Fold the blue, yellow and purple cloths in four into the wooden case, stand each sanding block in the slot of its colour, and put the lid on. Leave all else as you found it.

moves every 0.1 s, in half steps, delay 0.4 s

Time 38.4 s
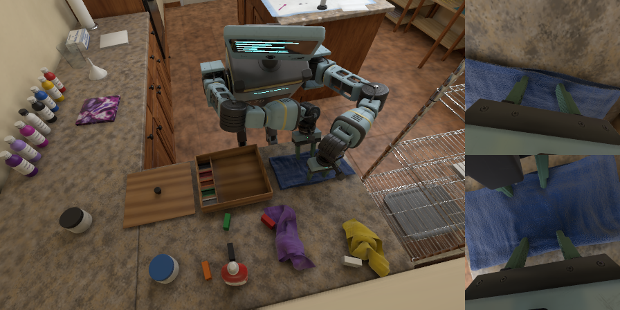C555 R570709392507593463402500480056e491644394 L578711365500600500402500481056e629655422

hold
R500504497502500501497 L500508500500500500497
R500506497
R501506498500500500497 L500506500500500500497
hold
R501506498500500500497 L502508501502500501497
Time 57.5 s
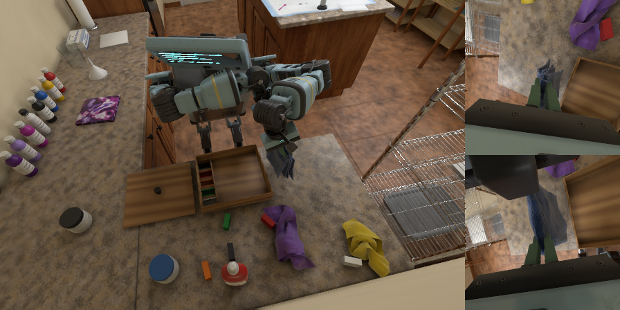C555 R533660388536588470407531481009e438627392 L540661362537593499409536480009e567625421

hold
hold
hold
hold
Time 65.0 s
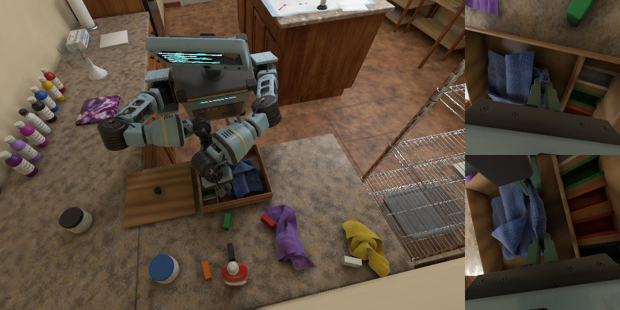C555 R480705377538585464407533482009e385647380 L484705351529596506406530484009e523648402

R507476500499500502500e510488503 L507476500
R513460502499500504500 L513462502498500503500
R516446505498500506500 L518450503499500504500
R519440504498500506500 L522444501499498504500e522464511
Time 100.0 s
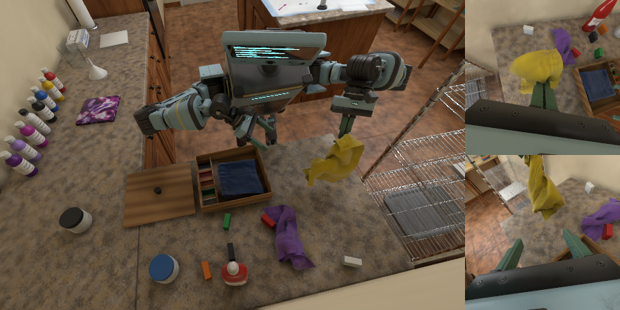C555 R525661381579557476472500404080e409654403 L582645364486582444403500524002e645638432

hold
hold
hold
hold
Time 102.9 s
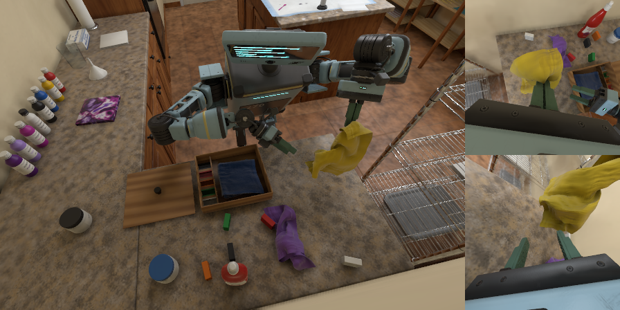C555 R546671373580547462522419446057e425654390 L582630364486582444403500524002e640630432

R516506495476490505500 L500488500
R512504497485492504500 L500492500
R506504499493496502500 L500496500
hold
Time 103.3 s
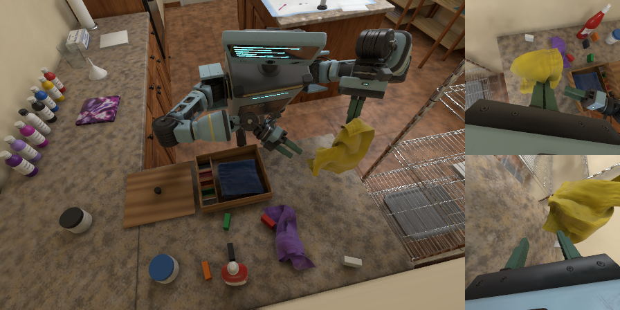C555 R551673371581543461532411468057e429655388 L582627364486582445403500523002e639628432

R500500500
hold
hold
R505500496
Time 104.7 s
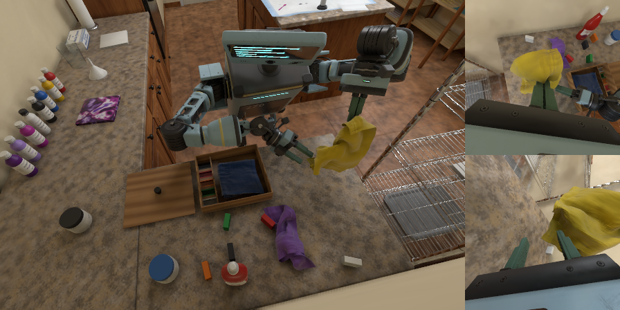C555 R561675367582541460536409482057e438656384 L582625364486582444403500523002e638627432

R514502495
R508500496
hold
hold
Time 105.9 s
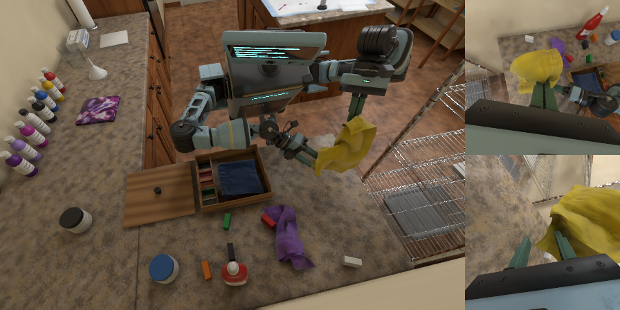C555 R569675364582540460536408482034e446656382 L582625364486582444403500524002e638627432

hold
hold
hold
hold
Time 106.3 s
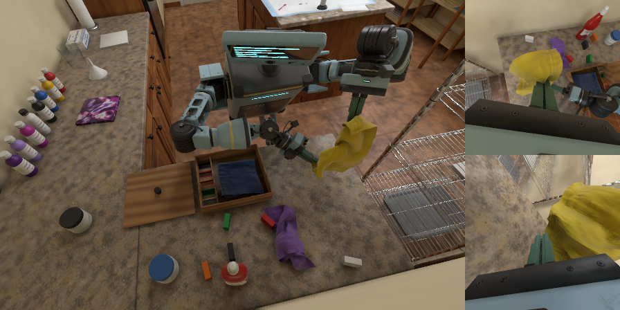C555 R569675364582540460536408482002e446656382 L582625364486582444403500524002e638627432

hold
hold
hold
hold
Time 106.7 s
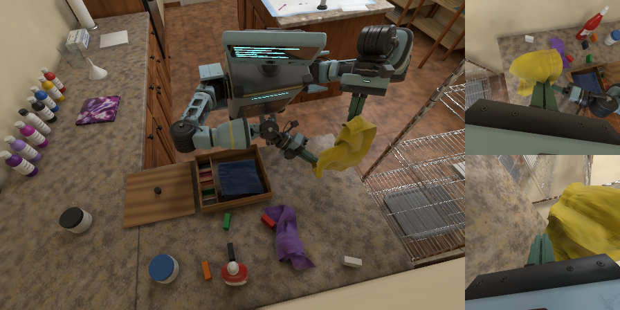C555 R569676364582540460536408482002e446656382 L582625364486582444403500524002e638627432

hold
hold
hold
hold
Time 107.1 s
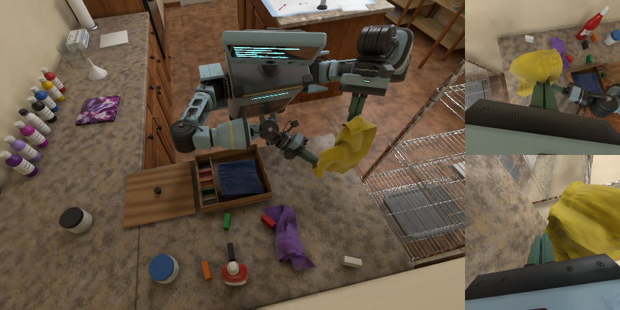C555 R569675364582540460536408482002e446656382 L582625364486582444403500524002e638627432

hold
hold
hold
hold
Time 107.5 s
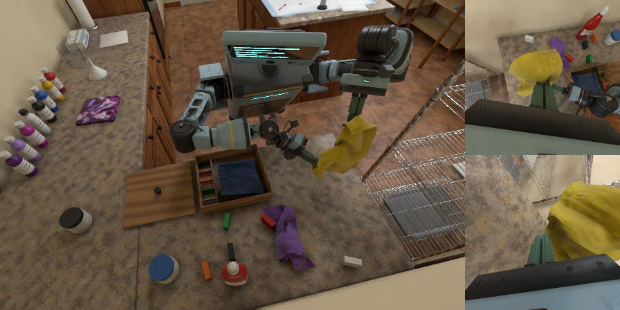C555 R569675364582540460536408482002e446656382 L582625364486582444403500524002e638627432

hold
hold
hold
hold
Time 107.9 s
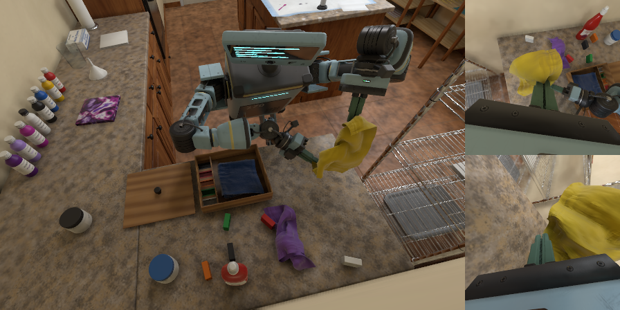C555 R569675364582540460536408482002e446656382 L582625364486582444403500524002e638627432

R493500502498500499528
R489500504498500496500
R482502507496500492500
R477502511494500491500
R474502511494500491500
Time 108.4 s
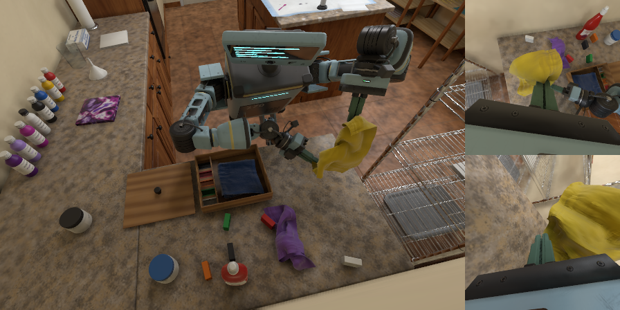C555 R569675364582540460536408482002e446656382 L582625364486582444403500524002e638627432

R474502511494500491500
R474502511497498490500
R476502509497498490500
R480502507496500492500
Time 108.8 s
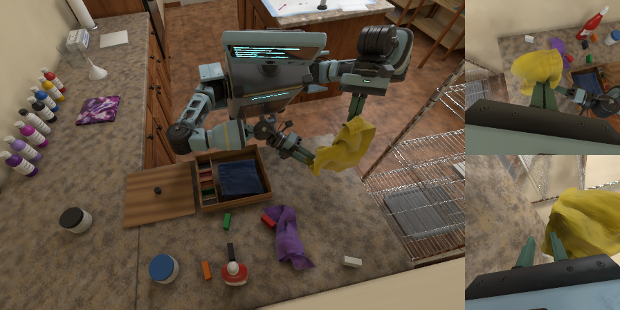C555 R564676366585534459531406486030e441660383 L582625364486582444403500524002e638627432

R488502506496500495500
R493500502
hold
hold
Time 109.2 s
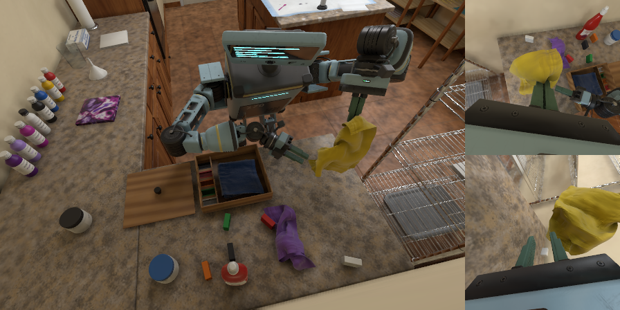C555 R559676368587527458524404488030e434666385 L582625364486582444403500524002e638627432

hold
hold
hold
hold
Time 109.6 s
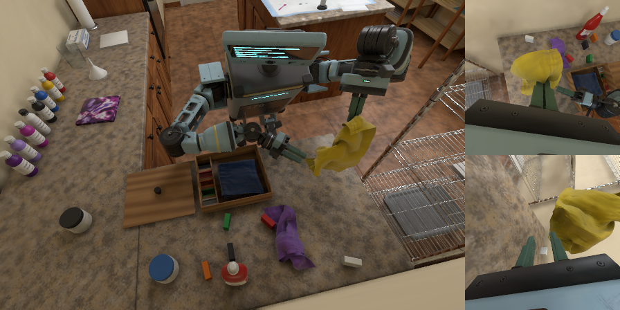C555 R557676369587525458522403490030e432668386 L582625364486582444403500524002e638627432

hold
hold
hold
hold
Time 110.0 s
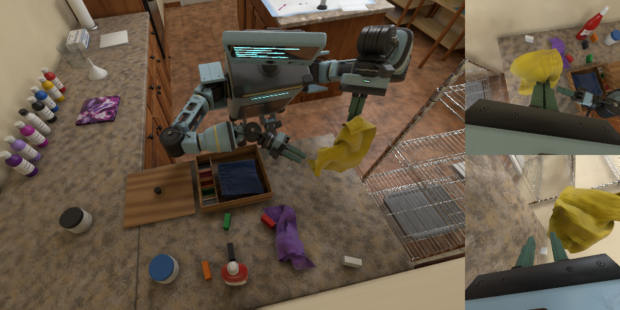C555 R557676369587525458522403490030e432668386 L582625364486582444403500524002e638627432

hold
hold
hold
hold
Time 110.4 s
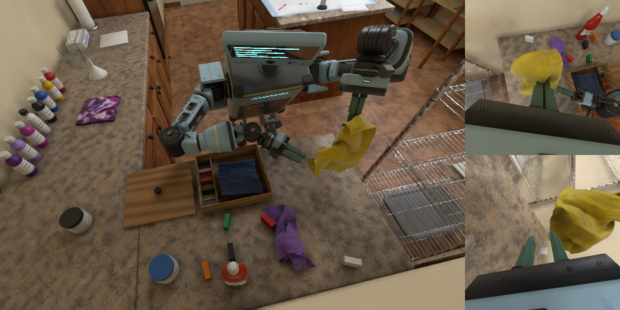C555 R557676369587525458522403490030e432668386 L582625364486582444403500524002e638627432

hold
hold
R505500496
R510498493500502500500
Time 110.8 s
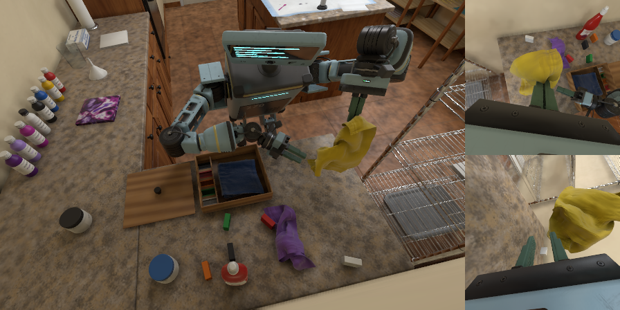C555 R557676369587525458522403490030e432668386 L582625364486582444403500524002e638627432

R513496490500504500500
R517496487
R519496484501504498500
R519496484501504498500
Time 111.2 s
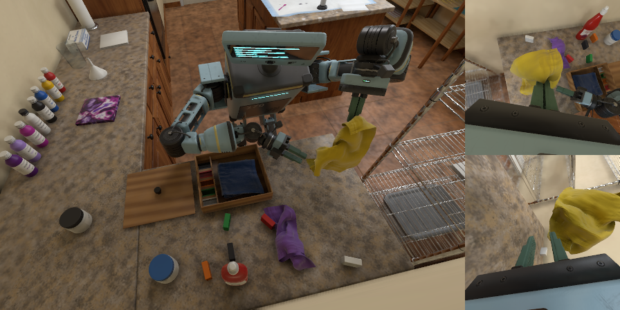C555 R558676368587525458522403490030e432668386 L582625364486582444403500524002e638627432

R516496485500504500500
R518496486498504499500
R514496488
R510498493500502500500
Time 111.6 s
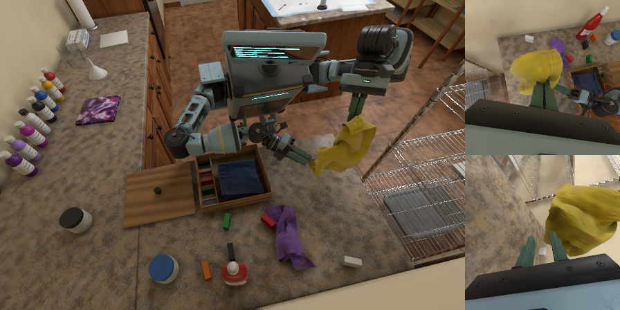C555 R562675365586524456521403488030e437668384 L582625364486582444403500523002e638627432

R505498496
hold
hold
R500500500500500500470
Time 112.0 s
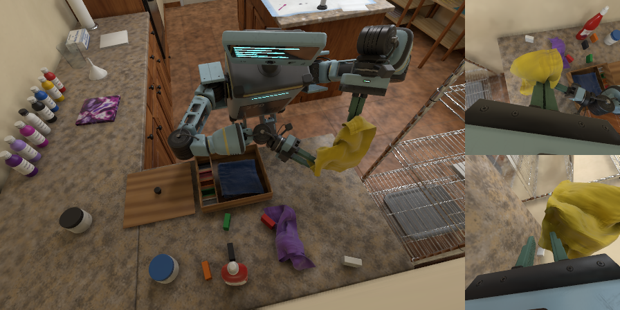C555 R565674362585524454521403488030e441669383 L582625364486582444403500524002e638627432

hold
hold
hold
hold
hold
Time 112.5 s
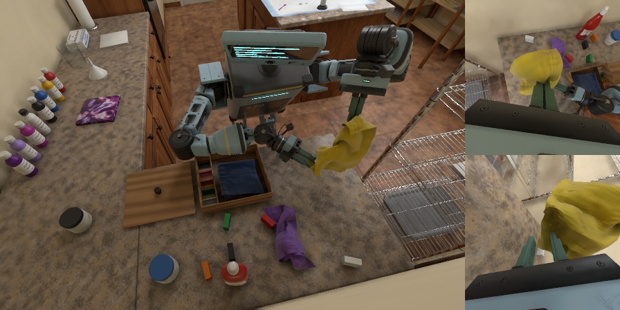C555 R566674362585524453521403488021e442668382 L582625364486582444403500524002e638627432

hold
hold
hold
hold
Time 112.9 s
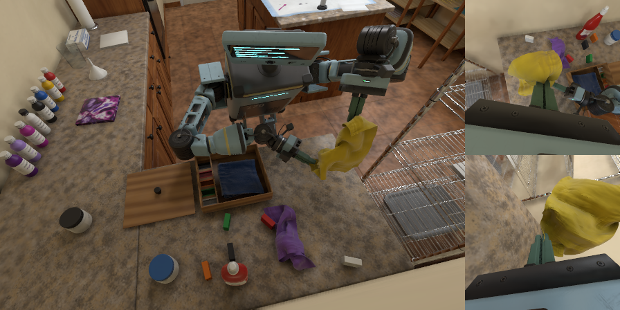C555 R566674362585524453521403488002e442668382 L582625364486582444403500524002e638627432

hold
hold
R494498501500498500500
R488494499
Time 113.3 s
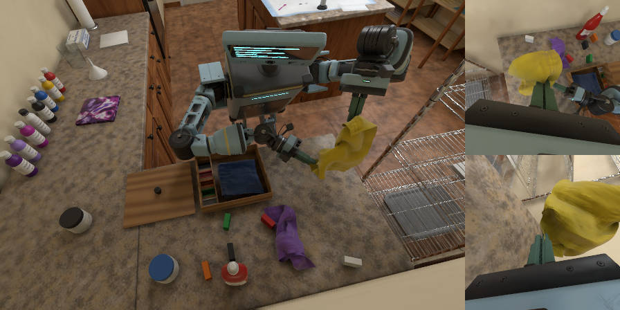C555 R566674362585524453521403488002e442668382 L582625364486582444403500524002e638627432

R483490500502496501500
R479488502502492501500
R476488502499492502500
R477488501499494502500
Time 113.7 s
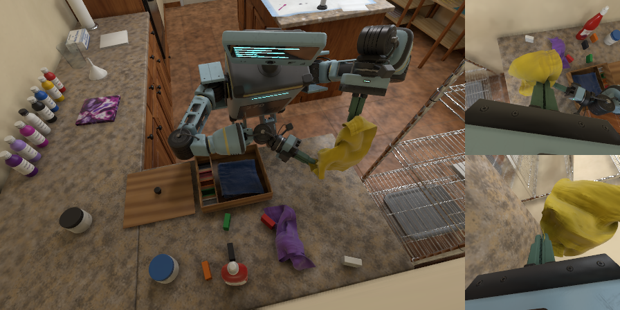C555 R565674362585524454521403489002e441668383 L582625364486582444403500524002e638627432

R477488501502494501500
R479488502502492501500
R482490501
R486492499500496500500
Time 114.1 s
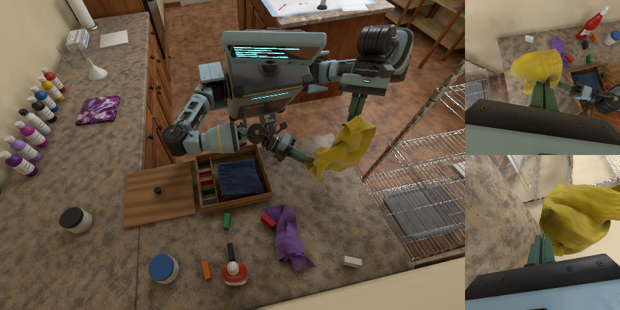C555 R560671362587525458523403490002e436665385 L582625364486582444403500524002e638627432

hold
hold
hold
hold
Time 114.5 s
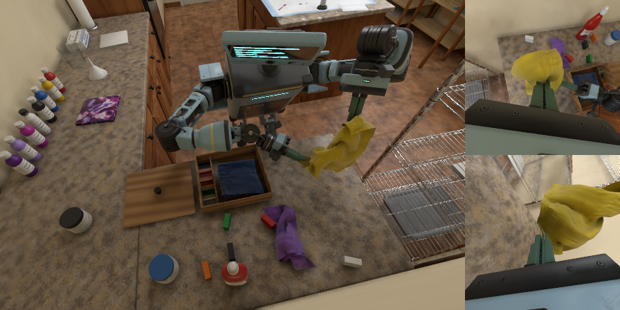C555 R556669363589526462524403490002e430661387 L582625364486582444403500524002e638627432

hold
hold
hold
hold
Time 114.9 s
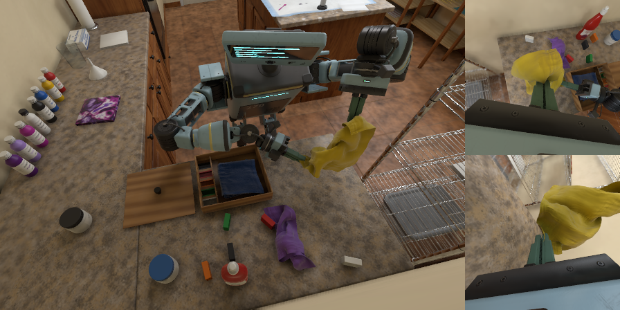C555 R555669363589526463524403490002e429660388 L582625364486582444403500524002e638627432

R497496500502498501500 L503504502500506500500
R493490500500494503500 L509510504501514498500
R488486499500490503500 L517516507504520498500
R486480499500488503500 L523520509505526496500
R484480501500488503500e486434522 L524522511505528496500
R484478498500488503500e489430524 L524522511505528496500
R484480498502488504500e493442522 L522520511505526496500
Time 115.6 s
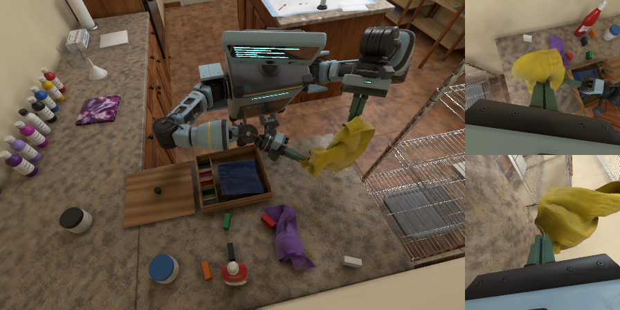C555 R554668363590527465525404491002e428657388 L583626365483583446405500531002e639628432

R487482500502490504500e497458518 L518518509505524496500
R488480496499492502500e494482511 L518520509505524496500
R486480495499490502500e489514502 L521522508505526496500
R485480496500488503500 L523520509505528496500
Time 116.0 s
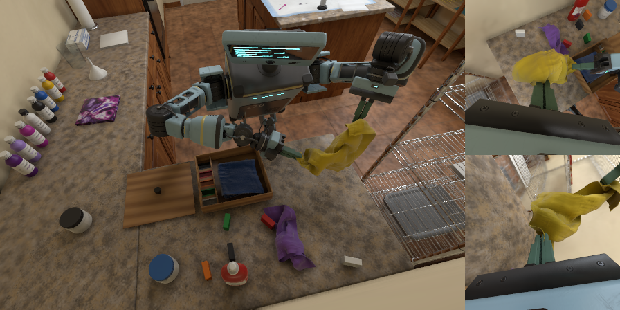C555 R551663362592529474528404492002e425645393 L589631367475585454413501550002e644634433

R484482501502488504500 L523522512505530496500
R483480500502488504500 L523522512505530496500
R484480498500486503500 L526522512506528495500e510510507
R486482499500488503500 L523520509505526496500
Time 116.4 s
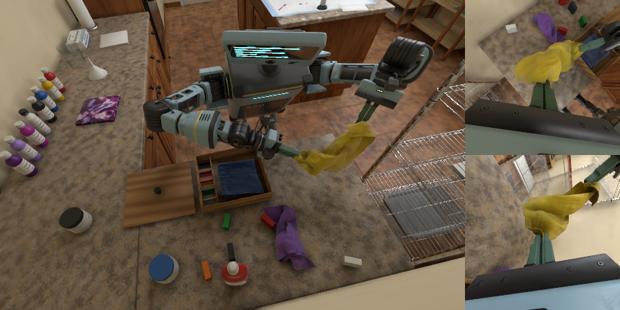C555 R548659362593531481531405494002e423641395 L593636369469587463425501566002e647638434

R487486500502490501500 L517516507502520497500
R492490501500494500500 L511510506502514497500
R497496500 L505504504
hold
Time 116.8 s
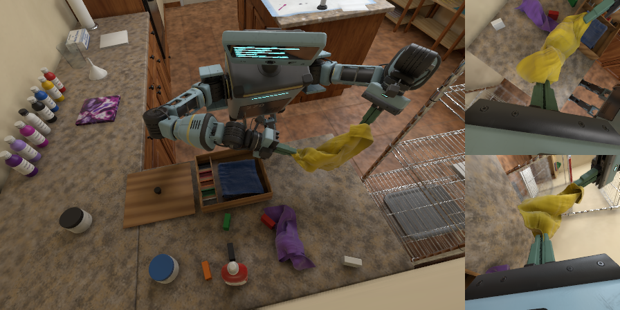C555 R544655361594534490534406497002e421649394 L599641372465590474441501581002e649641435

hold
hold
R500500500
R496500499 L503500500
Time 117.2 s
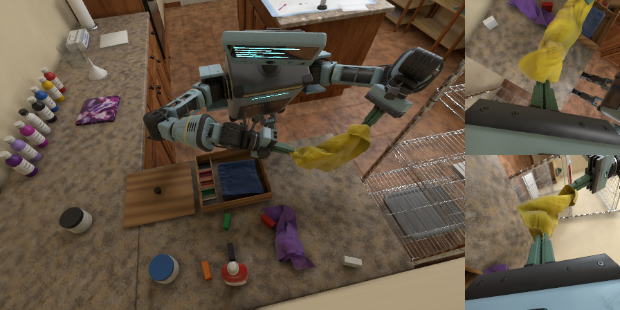C555 R543653362594534494534406498002e421651394 L600643373464591478448500586002e650643435

R491500498 L504500501499502502500
R490500497500498500500 L504500501
R490498497 L504500501500502500500
R490498497 L504500501
R490500497 L506500502500502500500
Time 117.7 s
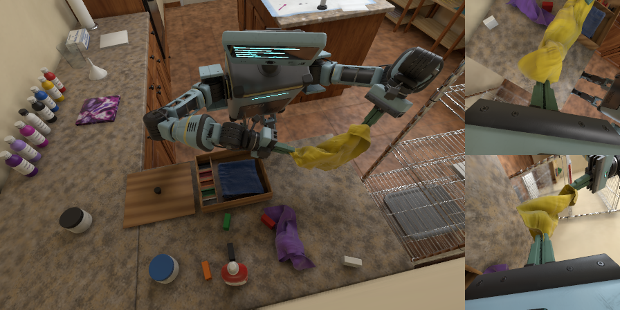C555 R543653362594534494534406498002e421651394 L601643373464591478448500586002e650643435

R488500499502498501500 L506500502500504500500
R488498499 L504500501
R488498496 L504500501
R490500497 L506500502500502500500
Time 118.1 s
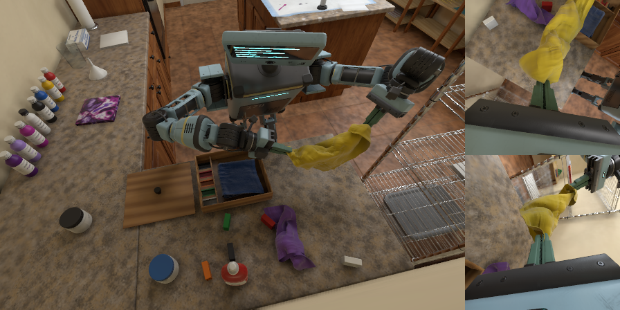C555 R540652361594534495534406498002e420653394 L602643373463591478449500586002e651643436

R490500497499498502500 L507500500e504494508
R490498497 L506500499500502500500e502490507
R488498499 L504498501500502500500e502492507
R488500499 L506500502500502500500e502494504
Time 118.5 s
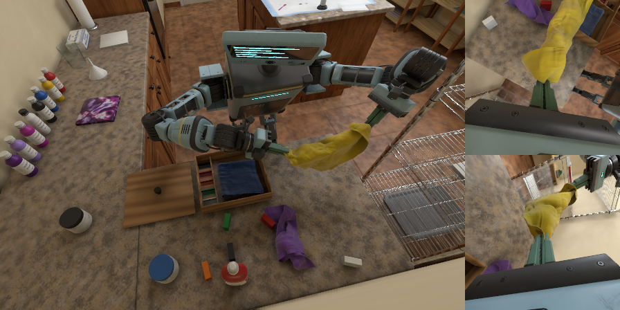C555 R538652360594534496534406498002e418654395 L603643373463591479451500587002e651643436

R488500499 L506500502500502500500e502496504
R490500497500498500500 L504500501500502500500e502498504
R490498497 L504500501500502500500
R490498497 L506500502500502500500
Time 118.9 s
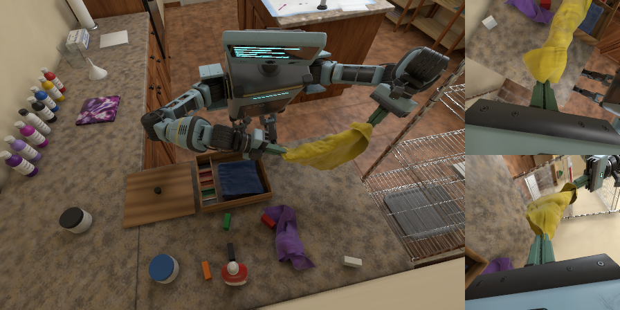C555 R535652360594535496535406498002e417654396 L604643374463591480452500588002e652642437

R490500497 L506500502500504500500
R488500496500498500500 L506500502
R487498498 L504500501
R488498499 L506500499500502500500
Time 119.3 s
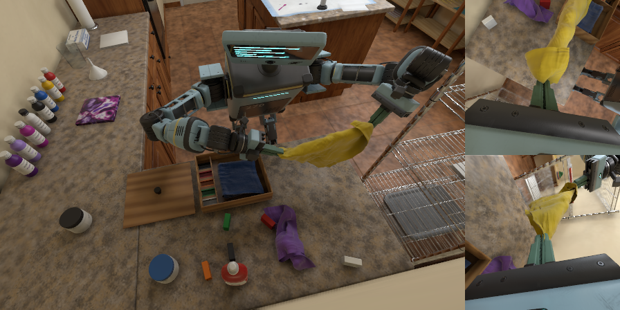C555 R533652360594535497535406499002e416655397 L605643374463591480453500588002e652642438

R488500499 L507500500
R490500497 L506500502500502500500
R500500500 L500500500500500500500
hold
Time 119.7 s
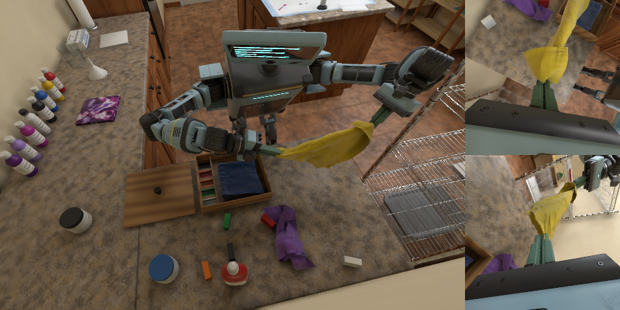C555 R530651359594534498534406499002e414656397 L607643374462591481455500589002e653642438

hold
hold
hold
hold
